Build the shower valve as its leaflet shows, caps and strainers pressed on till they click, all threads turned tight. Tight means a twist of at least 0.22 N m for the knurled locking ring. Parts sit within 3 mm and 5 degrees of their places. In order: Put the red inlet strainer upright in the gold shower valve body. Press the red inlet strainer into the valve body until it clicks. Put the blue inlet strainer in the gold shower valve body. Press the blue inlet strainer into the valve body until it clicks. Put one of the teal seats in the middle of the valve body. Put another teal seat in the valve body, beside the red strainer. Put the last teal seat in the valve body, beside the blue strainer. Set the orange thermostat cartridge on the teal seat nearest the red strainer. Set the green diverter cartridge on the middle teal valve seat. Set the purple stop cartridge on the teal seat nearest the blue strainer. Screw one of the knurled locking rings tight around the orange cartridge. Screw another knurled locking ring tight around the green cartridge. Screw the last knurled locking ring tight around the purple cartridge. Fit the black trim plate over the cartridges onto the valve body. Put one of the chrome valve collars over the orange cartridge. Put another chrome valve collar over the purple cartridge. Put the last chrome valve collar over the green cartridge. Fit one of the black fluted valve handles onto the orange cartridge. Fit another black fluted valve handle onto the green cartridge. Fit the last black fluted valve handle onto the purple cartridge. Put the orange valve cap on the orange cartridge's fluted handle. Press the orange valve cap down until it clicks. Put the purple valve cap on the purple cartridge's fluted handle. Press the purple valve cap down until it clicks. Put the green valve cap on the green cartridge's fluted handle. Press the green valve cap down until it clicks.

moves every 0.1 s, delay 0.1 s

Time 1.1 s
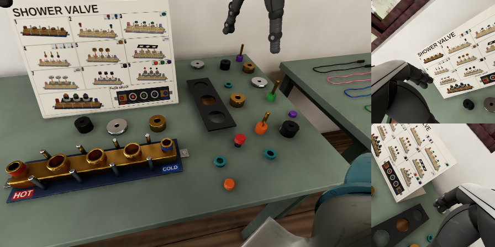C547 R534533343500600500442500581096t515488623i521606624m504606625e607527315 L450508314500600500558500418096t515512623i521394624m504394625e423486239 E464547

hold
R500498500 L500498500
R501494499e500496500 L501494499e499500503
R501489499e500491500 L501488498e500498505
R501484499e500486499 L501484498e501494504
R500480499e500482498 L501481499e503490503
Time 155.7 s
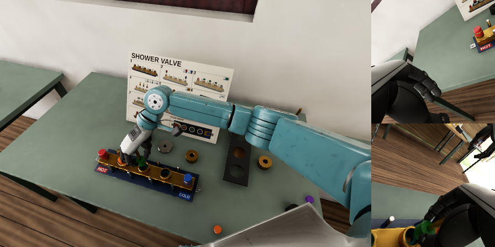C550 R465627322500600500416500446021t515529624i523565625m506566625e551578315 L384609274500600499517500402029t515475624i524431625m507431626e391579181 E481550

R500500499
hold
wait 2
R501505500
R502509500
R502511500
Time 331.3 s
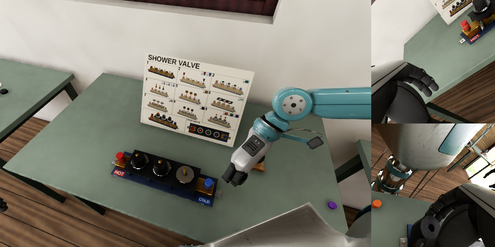C550 R536611303500600500417500445034t515521624i524570626m506571625e620544296 L386615273499600500487500401056t515489624i524418626m506417625e374533187 E481550

R448485515500516501500
R449486515500516501500
R450488515500515500500e464497530
R457492512500513500500
R468499509500510501500
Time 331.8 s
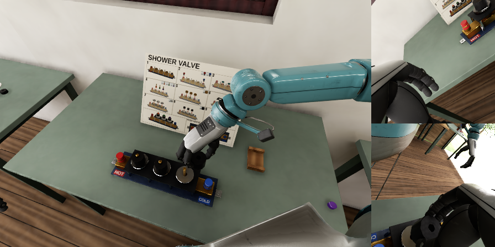C550 R506604311500600500404500471034t515521624i524570626m506571625e599545316 L386615273499600500487500401056t515489624i524418626m506417625e374533187 E481550

R481503505500507501500
hold
R499501501
hold
hold
hold
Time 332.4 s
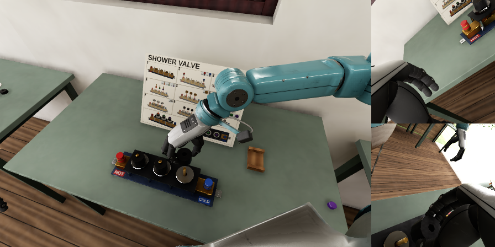C550 R501604312499600500403499477034t515521624i524570626m506571625e595546318 L386615273500600500487500401056t515489624i524418626m506417625e374533187 E481550

hold
R501500500
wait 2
Rt503516497i498490498
hold
R501501500
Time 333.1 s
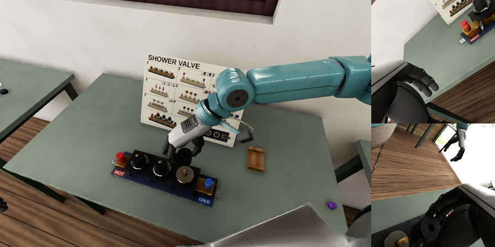C550 R501605312499600500403499477034t516521624i524570626m506571625e595546318 L386615273500600500487500401056t515489624i524418626m506417625e374533187 E481550

R501507500
R500513500
R500519500
R501523499
R501520499
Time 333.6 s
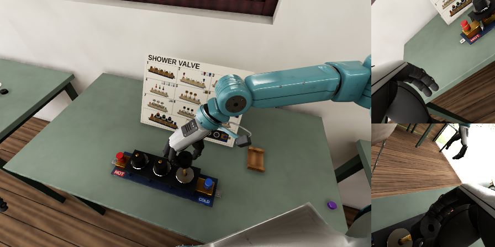C550 R502611312499600500403499477034t517521624i524570626m506571625e595550317 L386615273500600500487500401056t515489624i524418626m506417625e374533187 E481550

R500515500
R500510500t500517496
R501507499
R501504500
R499503500
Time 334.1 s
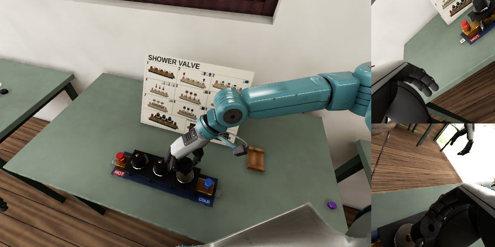C550 R502618312500600500403500477034t516521624i524570626m506571625e595552317 L386615273500600500487500401056t515489624i524418626m506417625e374533187 E481550

R498501501
R498501501
R499500500
R501500498
R502500499
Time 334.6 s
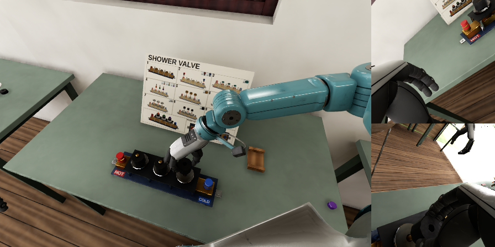C550 R501618312499600500403499477034t516521624i524570626m506571625e594553317 L386615273500600500487500401056t515489624i524418626m506417625e374533187 E481550

R502501500
R501501502
hold
R500502501
R500504500
